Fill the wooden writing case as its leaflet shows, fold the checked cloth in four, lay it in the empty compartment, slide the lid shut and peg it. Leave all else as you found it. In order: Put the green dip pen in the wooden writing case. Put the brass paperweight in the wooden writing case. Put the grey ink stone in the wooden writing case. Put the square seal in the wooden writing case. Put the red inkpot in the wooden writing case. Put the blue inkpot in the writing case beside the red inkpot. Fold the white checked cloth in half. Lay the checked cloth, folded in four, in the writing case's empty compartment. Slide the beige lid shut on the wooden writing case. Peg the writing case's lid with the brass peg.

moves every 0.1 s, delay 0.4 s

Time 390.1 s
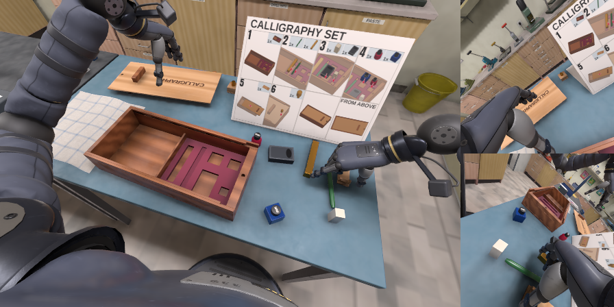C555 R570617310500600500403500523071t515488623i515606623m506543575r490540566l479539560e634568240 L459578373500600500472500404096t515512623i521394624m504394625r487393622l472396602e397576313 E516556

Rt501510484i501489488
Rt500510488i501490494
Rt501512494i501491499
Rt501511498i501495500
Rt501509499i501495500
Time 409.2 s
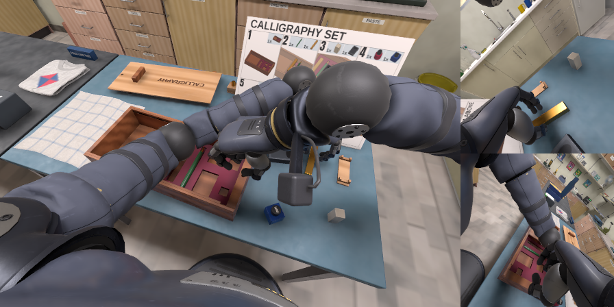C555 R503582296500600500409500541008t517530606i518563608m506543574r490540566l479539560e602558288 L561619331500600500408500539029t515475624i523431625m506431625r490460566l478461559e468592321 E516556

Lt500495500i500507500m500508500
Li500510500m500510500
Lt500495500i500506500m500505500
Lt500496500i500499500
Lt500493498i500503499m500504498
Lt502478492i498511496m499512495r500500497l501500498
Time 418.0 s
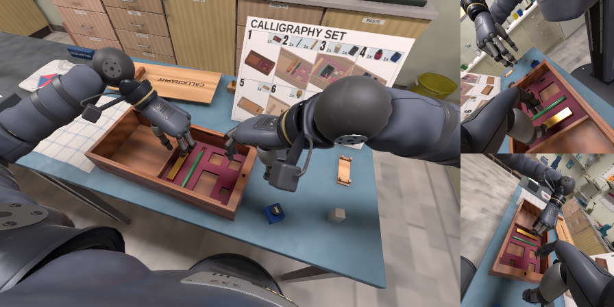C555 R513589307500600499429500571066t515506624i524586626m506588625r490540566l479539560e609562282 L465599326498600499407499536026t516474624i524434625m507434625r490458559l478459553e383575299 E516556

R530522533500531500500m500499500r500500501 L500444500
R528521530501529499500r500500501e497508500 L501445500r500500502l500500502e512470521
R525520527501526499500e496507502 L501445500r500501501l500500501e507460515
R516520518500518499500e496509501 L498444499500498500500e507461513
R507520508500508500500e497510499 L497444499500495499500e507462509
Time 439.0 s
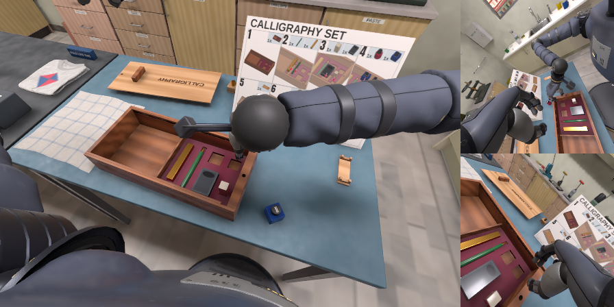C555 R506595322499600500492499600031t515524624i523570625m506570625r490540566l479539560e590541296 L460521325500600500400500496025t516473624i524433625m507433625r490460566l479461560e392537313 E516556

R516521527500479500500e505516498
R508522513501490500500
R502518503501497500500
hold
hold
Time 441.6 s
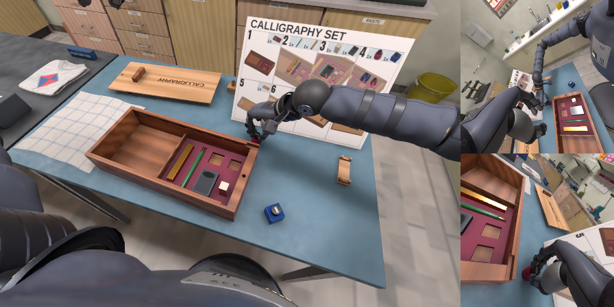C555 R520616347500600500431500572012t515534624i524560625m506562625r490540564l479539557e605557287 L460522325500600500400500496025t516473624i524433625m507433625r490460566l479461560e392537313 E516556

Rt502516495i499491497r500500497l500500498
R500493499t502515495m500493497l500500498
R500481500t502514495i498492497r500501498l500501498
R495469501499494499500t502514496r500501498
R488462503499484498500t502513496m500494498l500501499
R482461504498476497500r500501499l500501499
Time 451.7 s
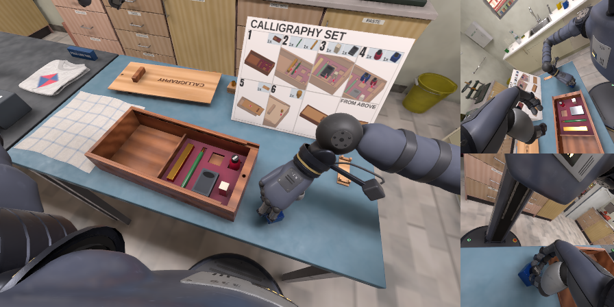C555 R527615289500600500416500446014t515533623i523561625m505562625r490541558l479540553e617567273 L460522325500600500400500496025t516473624i524433625m507433625r490460566l479461560e392537313 E516556

R468473532503516498500t501518494i498492497m500491496r500501499
R465482536503517498500t502520493i498491497m500489496
R463489537503518497500t502525490i498488496m500487495
R463499538504519497500t503530487i498486495m500485493e466485524
R463508538504518497500t503532485i497484494m500483492e466487521
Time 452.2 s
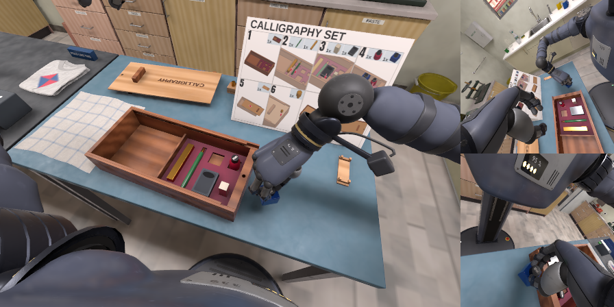C555 R521598296502600502410503457015t515532623i524561625m505563624r490542556l478542551e612558280 L460522325500600500400500496025t516473624i524433625m507433625r490460566l479461560e392537313 E516556

R464515537503518497500t503531486
R466519535503517497500t503530487i497485494m500484492
R474522527503513498500t503528488i497486495m500485493
R483523519502509499500t502527489i498487495
R492524510501505499500t502525490m499486494
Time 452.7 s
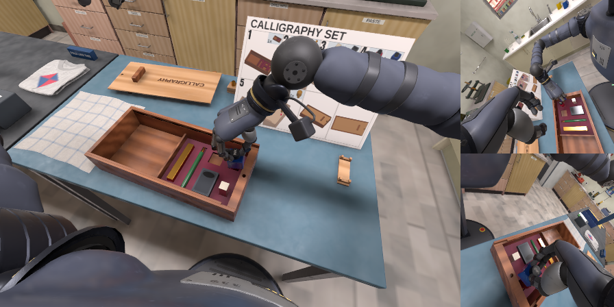C555 R501594317509599506401510489014t515533623i524561625m506563625r490543556l478542551e595549294 L460522325500600500400500496025t516473624i524433625m507433625r490460566l479461560e392537313 E516556

R498521503t502524490i498488496m499487494
R500513499t502523491i497489496
hold
Rt501522491m500488494
hold
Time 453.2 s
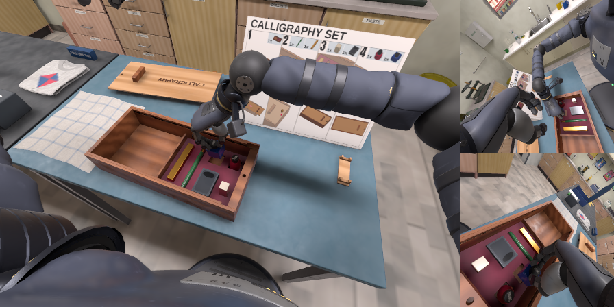C555 R489605330515599506402514511014t515533623i524561625m507563625r490543556l478542551e581551300 L460522325500600500400500496025t516473624i524433625m507433625r490460566l479461560e392537313 E516556

Rt500515495i498493497m500491496
R501499499500498501500i498492497
R501499499499497502500t501517494
R501502499499497501500t501519494m500490496
R500505500t502520493i499490497m500489495
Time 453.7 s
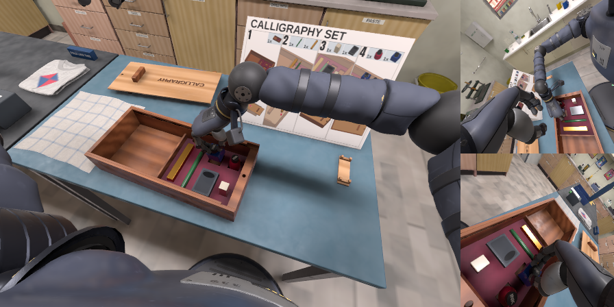C555 R489608329514599506402514511014t515532623i524561625m506563625r490543556l478542551e580553300 L460522325500600500400500496025t516473624i524433625m507433625r490460566l479461560e392537313 E516556

R499506499t502522492m500488495
R499505499
R498504499m499488495
R498502499499500501500
R499501500498500504500t502520493i497491497m499489495
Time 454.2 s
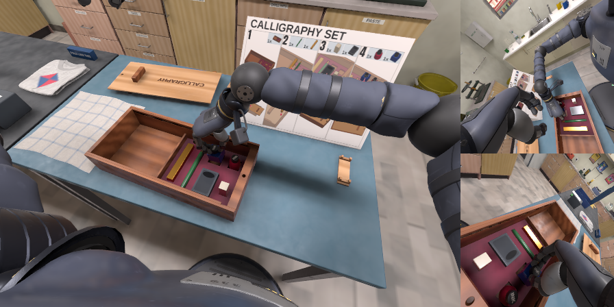C555 R489609329513599506401512507015t515532624i524561625m506563625r490543556l478542551e581555299 L460522325500600500400500496025t516473624i524433625m507433625r490460566l479461560e392537313 E516556

R501501501498501506500
R504502501497500508500
R505502501496500508500
R504503502497500506500t501519493
R502503502499500504500e506504497
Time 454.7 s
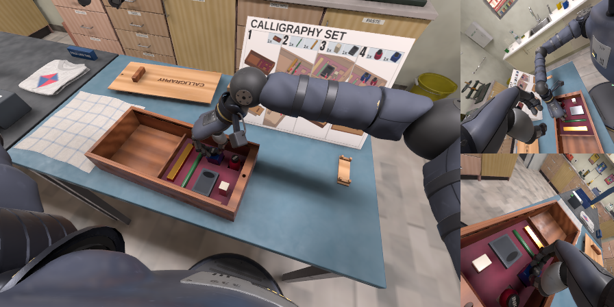C555 R488611329511599504401510507015t515532623i524561625m506563625r490543556l478542551e581557299 L460522325500600500400500496025t516473624i524433625m507433625r490460566l479461560e392537313 E516556

R502504501
R501503500t501520493
hold
hold
Rt501515495i499493498m500492497
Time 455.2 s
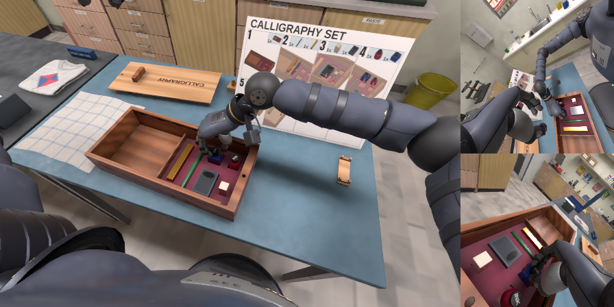C555 R490613329499600500400499507015t515532623i523561625m506563625r490543556l478542551e586563296 L460522325500600500400500496025t516473624i524433625m507433625r490460566l479461560e392537313 E516556

Rt500505499i500497499m500497499
Rt500499500i500501500m500501500
Rt500498500i500502500m500502500
Rt500497500i499504500m500503500
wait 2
Rt500499500i500501500r500500503l500499503
Rt500498500i501501500r500499504
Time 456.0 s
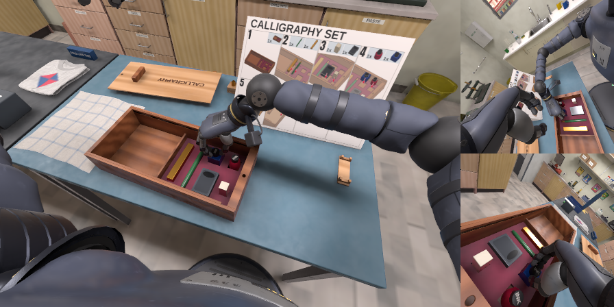C555 R490613330499600500400499507019t515530624i524563625m506565625r490543556l478542551e586563296 L460522325500600500400500496025t516473624i524433625m507433625r490460566l479461560e392537313 E516556

Ri501502500m501501500r500498507l501498506
Rl500499504
Rr500500504l500500503
Rr500500502l500500502
R500498500r500500502
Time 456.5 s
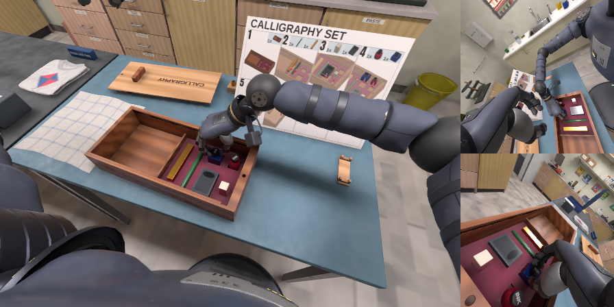C555 R490613330499600500400499507023t515528624i523566625m506566625r490542558l478541553e586563296 L460522325500600500400500496025t516473624i524433625m507433625r490460566l479461560e392537313 E516556

R501489500
R502478499500502500500r500500502l501500501
R510469498500509500500
R520464496500516499500
R527464494500522499500l500499501
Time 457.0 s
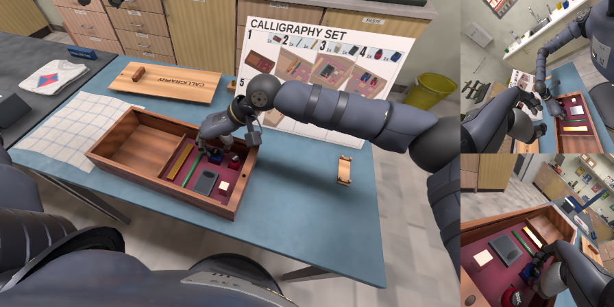C555 R490613330499600500400499507026t515527624i524567625m507567625r490541564l478540558e586563296 L460522325500600500400500496025t516473624i524433625m507433625r490460566l479461560e392537313 E516556

R530466494500525500500r500499500e531466483
R531468494500526500500e529468481
R529469494499525499500
R523476495499520499500
R516483497500514500500
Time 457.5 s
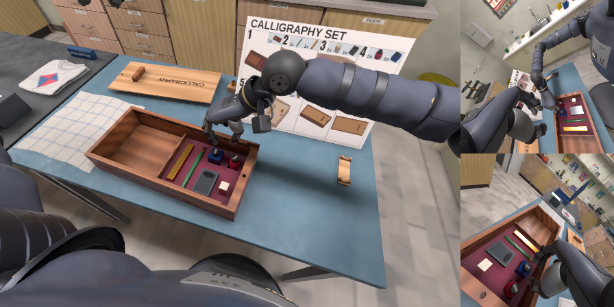C555 R497597328499600500404499528026t515526624i524567625m507567625r490541566l479539559e595552293 L460522325500600500400500496025t516473624i524433625m507433625r490460566l479461560e392537313 E516556

R508492498500507500500
hold
hold
hold
R500500500
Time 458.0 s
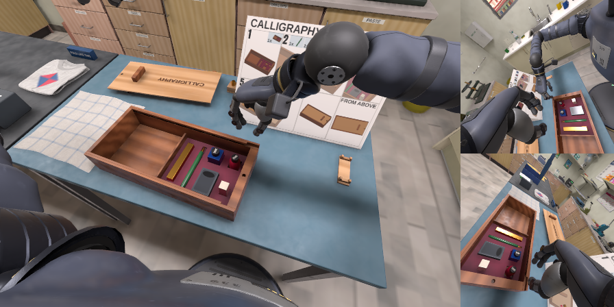C555 R511582325499600501423499563026t515526624i524567625m507567625r490540566l479539560e607539285 L460521325500600500400500496025t516473624i524433625m507433625r490460566l479461560e393537314 E516556

Lt499504501i499494502m499504498
Lt499516502i497481503m499516486
Lt499529501i494470501m499521469
Lt500533498i495469497m500519460
Lt501525496i494480495m501507466
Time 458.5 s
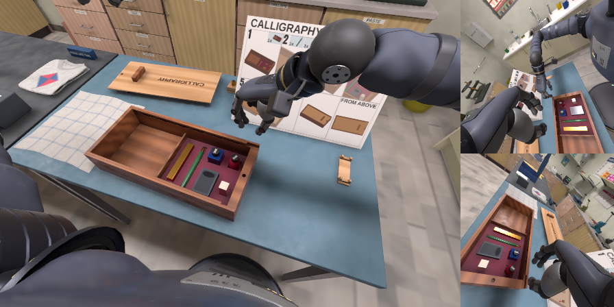C555 R512582325500600500424500565026t515526624i524567625m507567625r490540566l479539560e607538284 L460521325500600500400500496026t515474625i524432626m506434625r490460566l479461560e393537313 E516556

Lm501502482
hold
Lt500502500m500500496
hold
Rt500498501i499502501m500499500
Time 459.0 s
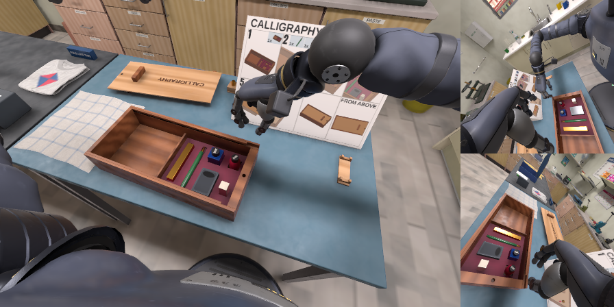C555 R512582325500600500424500565026t515526624i524567625m507567625r490540566l479539560e607538284 L460521325500600500400500496067t515509624i517398625m506457580r490460566l479461560e393537313 E516556

Rt500489503i498513503m499491494
Rt500476502i497526502m498481477
Rt501468499i496532498m499477458
Rt501472497i495525496m502486462
Ri494513496m501495477
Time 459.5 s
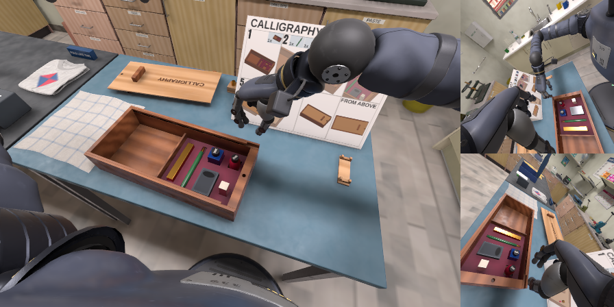C555 R512582325500600500424500564028t514525624i524569626m507567625r490540566l479539560e607538284 L460521325500600500400500496070t515513623i516399625m506457574r490460566l479461560e393537313 E516556

Rt500493498i496505498m500499491
Rm500500495
Rm500501496
hold
B500500504
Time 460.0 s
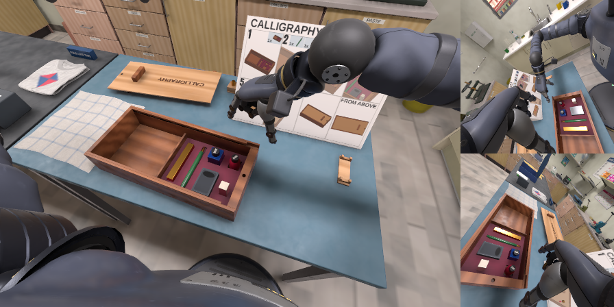C555 R512582325500600500424500564070t515489623i516605624m506543578r490540566l479539560e607538284 L460521325500600500400500496070t515512623i516399625m506457574r490460566l479461560e393537313 E516556

B500500510
B500500517
B500500523
B500500529
R499500500 L499500500 B500500534
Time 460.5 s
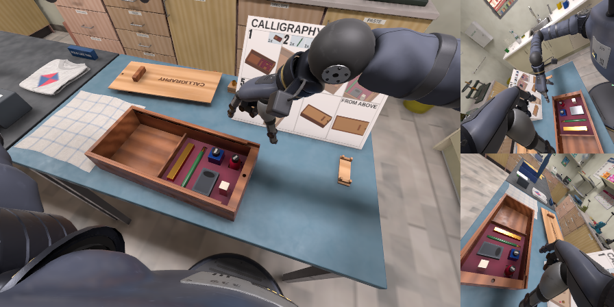C555 R511582325500600500424499564072t515488623i515606623m506544575r490540566l479539560e607538284 L460521325500600500400500496070t515512623i516399625m506457574r490460566l479461560e393537314 E516556

B500500539
B500500545
B500500550
L499500499 B500500555
B500500560
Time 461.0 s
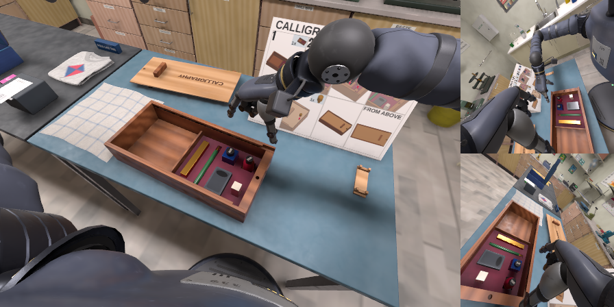C555 R511582325500600500424499564072t515488623i515606623m506544575r490540566l479539560e608538283 L459521325500600500400500496070t515512623i516399625m506457574r490460566l479461560e394537315 E516556

B500500564
B500500568
B500500571
R499499500 B500500575
B500500577
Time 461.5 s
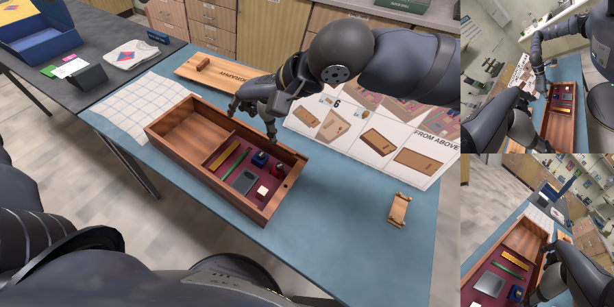C555 R511582325500600500424500564072t515488623i515606623m506544575r490540566l479539560e607538284 L459521325500600500400500496070t515512623i516399625m506457574r490460566l479461560e392537313 E516556

B500500580
R500500499 B500500582
B500500584
L499499499 B500500585
B500500585
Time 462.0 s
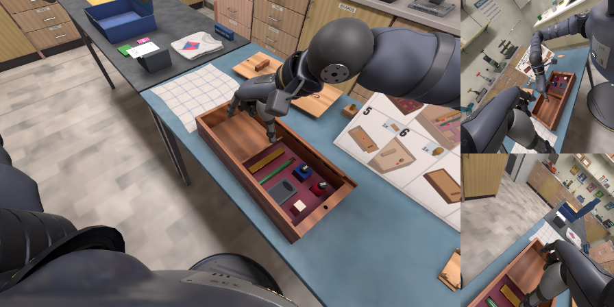C555 R511582325500600500424500564072t515488623i515606623m506544574r490540566l479539560e606538285 L459521325500600500400500496070t515512623i516399625m506457574r490460566l479461560e392537313 E516556

B500500586
B500500586
B500500585
B500500583
B500500582
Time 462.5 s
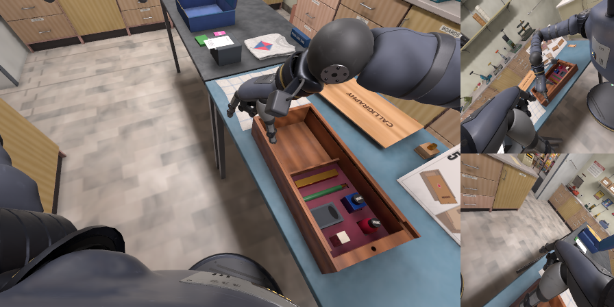C555 R511582325500600500424500564072t515488623i515606623m506544575r490540566l479539560e608538281 L459521325500600500400500496070t515512623i516399625m506457574r490460566l479461560e395537316 E516556

B500500580
B500500578
B500500575
L501500500 B500500572
B500500568
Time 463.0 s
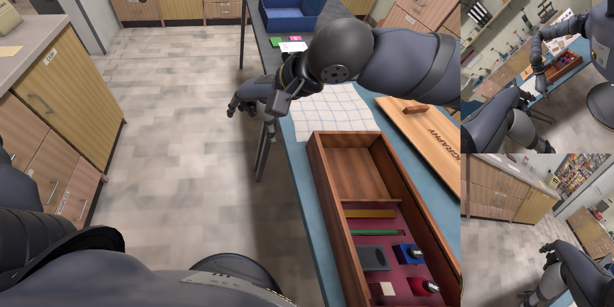C555 R511582325500600500424500564072t515488623i515606623m506544575r490540566l479539560e608538281 L459521325500600500400500496070t515512623i516399625m506457574r490460566l479461560e395537316 E516556

B500500564
B500500559
B500500554
R501500500 B500500550
B500500545
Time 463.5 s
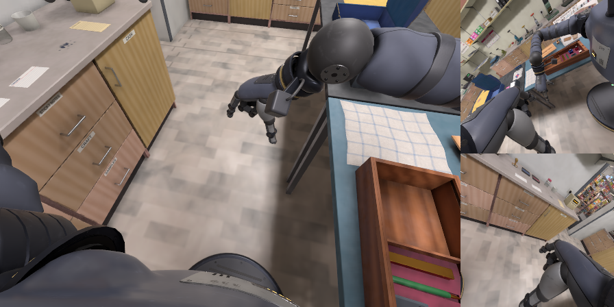C555 R511582325500600500424500564072t515488623i515606623m506544575r490540566l479539560e607538285 L459521325500600500400500496070t515512623i516399625m506457574r490460566l479461560e392537313 E516556

B500500539
L501500500 B500500533
B500500528
B500500523
B500500516
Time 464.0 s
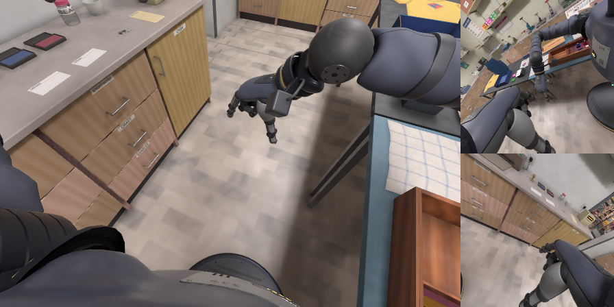C555 R511582325500600500424500564072t515488623i515606623m506544575r490540566l479539560e608538283 L459521325500600500400500496070t515512623i516399625m506457574r490460566l479461560e394537315 E516556

R501500499 L501500500 B500500510
hold
B505500500
B515500499
R501500502 L501500502 B527500499
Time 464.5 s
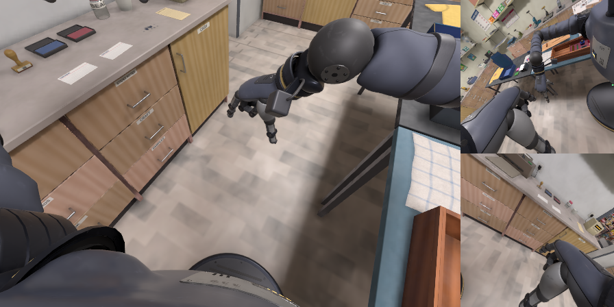C555 R511582325500600500424500564072t515488623i515606623m506544575r490540566l479539560e607538284 L459521325500600500400500496070t515512623i516399625m506457574r490460566l479461560e393537314 E516556

B537500499
B545500499
B553500499
B559500498
B564500498
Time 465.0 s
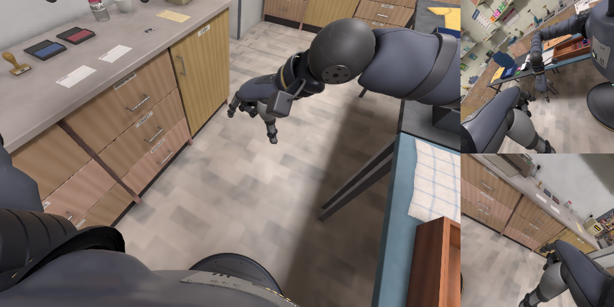C555 R512582325500600501424499565072t515488623i515606623m506544575r490540566l479539560e606538283 L460521325500600500400500496070t515512623i516399625m506457574r490460566l479461560e392537312 E516556

B566500498
B567500499
B566500499
B563500499
B558500499
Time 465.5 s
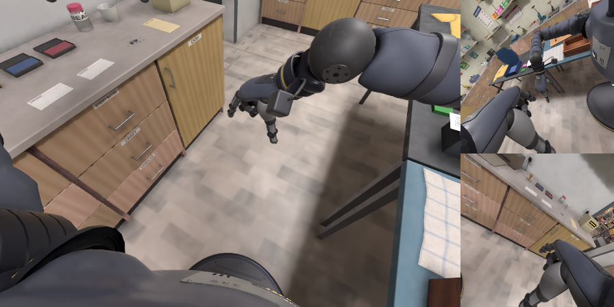C555 R512582325500600501424499565072t515488623i515606623m506544575r490540566l479539560e606538281 L460521325500600500400500496070t515512623i516399625m506457574r490460566l479461560e392537310 E516556

B552500499
B544500499
B535500499
B525500499
B515500499
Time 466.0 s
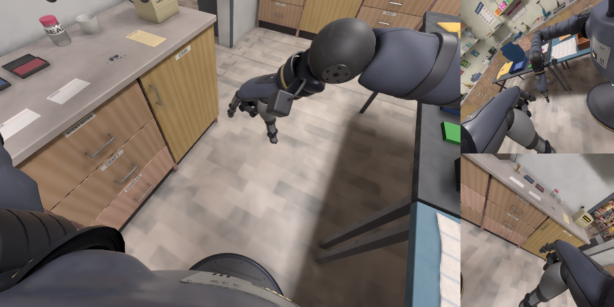C555 R511582325500600500424500564072t515488623i515606623m506544575r490540566l479539560e607538284 L459521325500600500400500496070t515512623i516399625m506457574r490460566l479461560e392537313 E516556

B505500499
B500500495
B499500487
B500500477
R502501501 B500500469
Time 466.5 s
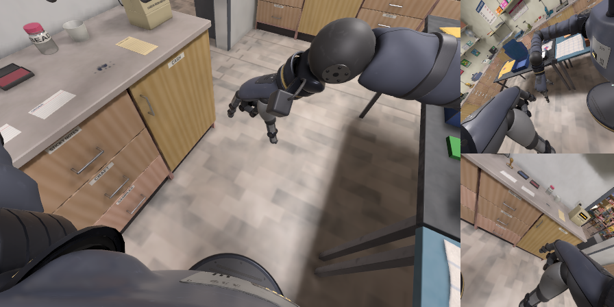C555 R511582325500600500424500564072t515488623i515606623m506544574r490540566l479539560e606538283 L459521325500600500400500496070t515512623i516399625m506457574r490460566l479461560e392537312 E516556

R502501501500501500500 B500500462
L502500499 B500500455
B500500448
B500500442
R501500500 B500500436
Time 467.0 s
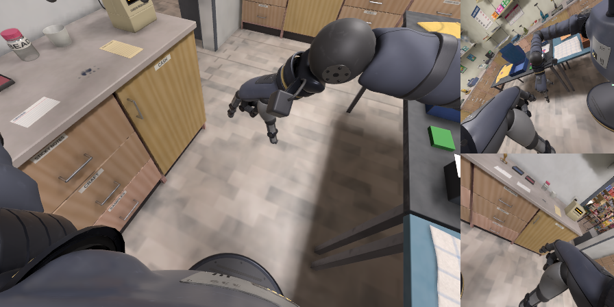C555 R512582325500600500424500565072t515488623i515606623m506544575r490540566l479539560e606538286 L460521325500600500400500496070t515512623i516399625m506457574r490460566l479461560e391537312 E516556

B500500431
L501499500 B500500427
R501500499 B500500423
B500500420
B500500419
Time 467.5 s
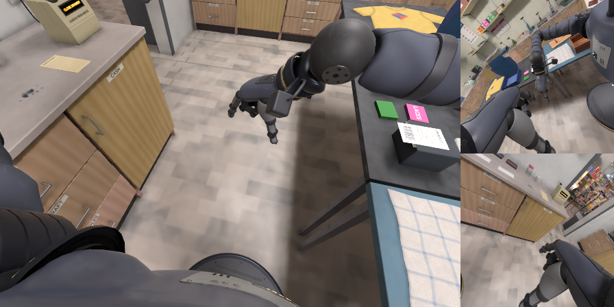C555 R512582325500600500424500565072t515488623i515606623m506544575r490540566l479539560e605538287 L460521325500600500400500496070t515512623i516399625m506457574r490460566l479461560e390537311 E516556

B500500418
B500500417
B500500417
B500500418
B500500421
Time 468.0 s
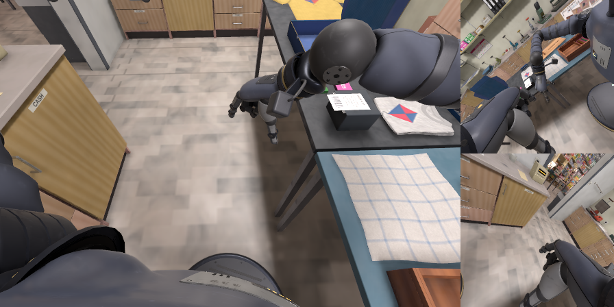C555 R512582325500600500424500565072t515488623i515606623m506544575r490540566l479539560e605538287 L460521325500600500400500496070t515512623i516399625m506457574r490460566l479461560e390537310 E516556

B500500424
B500500428
B500500432
B500500437
B500500443
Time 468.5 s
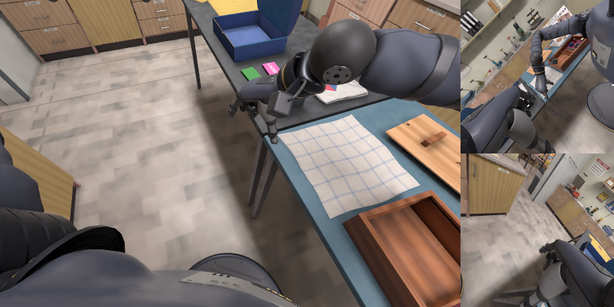C555 R512582325500600500424500565072t515488623i515606623m506544575r490540566l479539560e607538284 L460521325500600500400500496070t515512623i516399625m506457574r490460566l479461560e393537314 E516556

B500500450
R499499500 L499500499 B500500457
B500500464
B500500471
L499500500 B500500479
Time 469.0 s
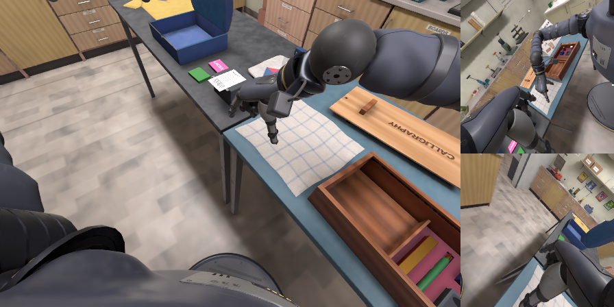C555 R512582325500600500424500565072t515488623i515606623m506544575r490540566l479539560e606538286 L460521325500600500400500496070t515512623i516399625m506457574r490460566l479461560e391537312 E516556

R499500500 B500500488
hold
hold
hold
hold
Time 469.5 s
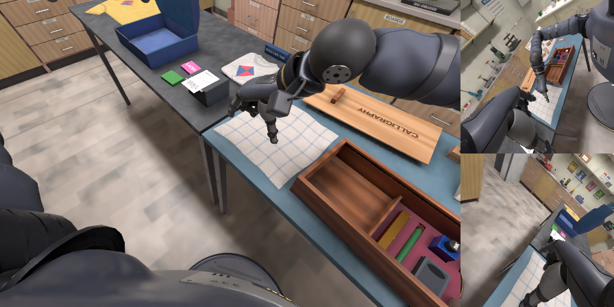C555 R512582325500600500424500565072t515488623i515606623m506544575r490540566l479539560e606538285 L460521325500600500400500496070t515512623i516399625m506457574r490460566l479461560e392537313 E516556

L500500499
hold
hold
hold
hold
E499500
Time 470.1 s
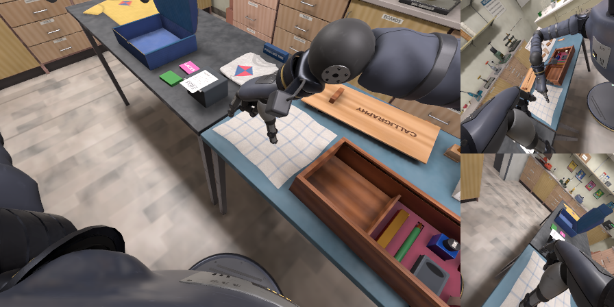C555 R512582325500600500424500565072t515488623i515606623m506544574r490540566l479539560e607538284 L459521325500600500400500496070t515512623i516399625m506457574r490460566l479461560e392537313 E516556

E486494
E459484
E428472
E408465
E410466
E433475
hold
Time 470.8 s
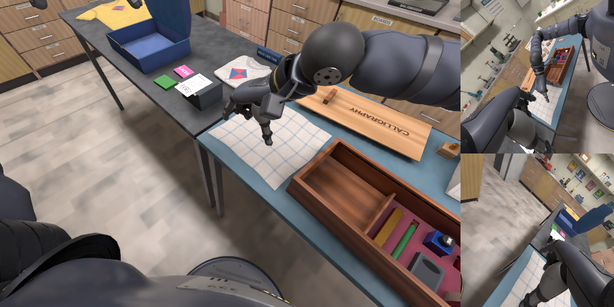C554 R506582325500600500421500561072t515488623i515606623m506544575r490540566l479539560e604538290 L454522322500600500401500490070t515512623i516399625m506457574r490460566l479461560e388537307 E513554

hold
hold
hold
hold
hold
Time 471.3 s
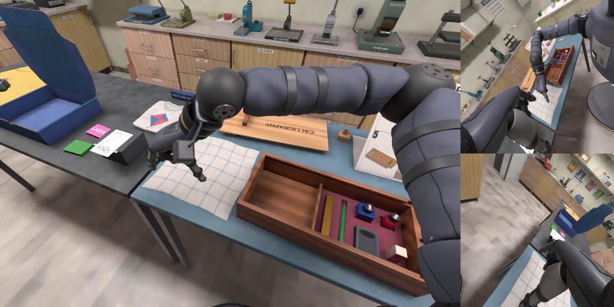C545 R469585318500600500403500525072t515488623i515606623m506544574r490540566l479539560e572541324 L423525295500600500412500452070t515512623i516399625m506457574r490460566l479461560e368540255 E490545

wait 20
R501501501500501500500t500503501i500498501 L501501501t500497501i499500500
R507506506500508500500t500513501i500484502 L503510508500499500500t500486501i500508500
R515512513500516500500t500511501i500482502 L506520517500498500500t500484501i500510500
R522518520500523500500t500513500 L509530525500497500500t500487500i500510499
R527523524500529500500t500511500i500490500 L511536531500497500500t500489500i500510500
R528524526500531500500t500512500i500489500 L512539533500497500500t500486500i500512500
R528524526500531500500t500514500i500489500 L512539533500496500500t500486500i500513500
